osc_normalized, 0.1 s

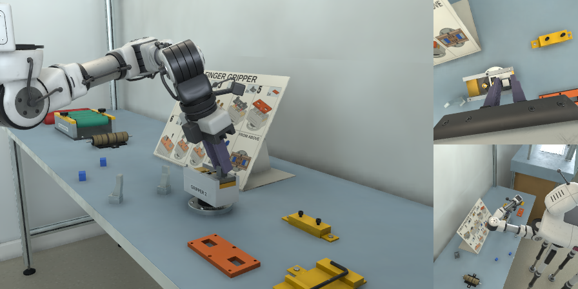R 574 -241 905, 39 0 -92, 0 -100 0, 22. Base. Camera 108 -887 1141, 56 80 -24, 82 -57 0

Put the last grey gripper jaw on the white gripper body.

[0.015, 0.065, 0.064, 0.004, 0.010, 0.000, 0.61, 0.000, 0.000, 0.000]
